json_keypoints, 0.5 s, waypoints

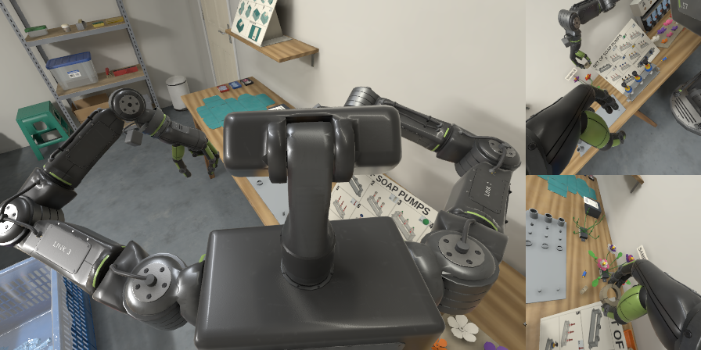R 553 -192 319, 1 0 -100, 99 -17 1, 34, tips 15 23 124, 24 72 125, 6 73 125, -10 42 56, -22 42 51. L 379 221 405, 0 0 -100, -16 99 0, 41, tips 15 -19 124, 23 -75 126, 7 -75 126, -10 -41 66, -21 -39 59. Base. Camera -184 35 849, 76 4 -65, -3 -100 -9
{"right": {"points": [551.7, -192.7, 439.4, 525.9, -187.8, 319.2, 579.5, -197.0, 319.6], "thumb": [15.5, 23.5, 124.2], "index": [23.6, 72.4, 125.3], "middle": [6.5, 73.4, 124.8], "ring": [-10.4, 42.3, 56.2], "little": [-22.0, 42.2, 51.0]}, "left": {"points": [379.6, 221.4, 525.4, 374.2, 250.9, 405.3, 384.2, 190.8, 405.5], "thumb": [15.1, -19.1, 124.3], "index": [23.3, -74.8, 125.6], "middle": [6.7, -75.3, 125.6], "ring": [-9.8, -40.7, 66.3], "little": [-21.4, -39.4, 59.4]}, "base": [0.0, 0.0, 0.000]}

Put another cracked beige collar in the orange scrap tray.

{"right": {"points": [498.5, -385.6, 442.0, 479.5, -388.5, 321.9, 518.4, -381.9, 322.1], "thumb": [17.6, 44.9, 118.0], "index": [22.6, 60.9, 122.3], "middle": [6.4, 63.3, 121.8], "ring": [-10.6, 42.5, 56.0], "little": [-21.5, 41.8, 51.2]}, "left": {"points": [379.5, 220.0, 525.7, 374.0, 249.5, 405.7, 384.0, 189.5, 405.8], "thumb": [15.1, -19.2, 124.3], "index": [23.6, -75.1, 125.6], "middle": [6.7, -75.1, 125.5], "ring": [-9.8, -40.7, 65.8], "little": [-21.2, -39.4, 59.1]}, "base": [0.0, -0.3, 0.001]}
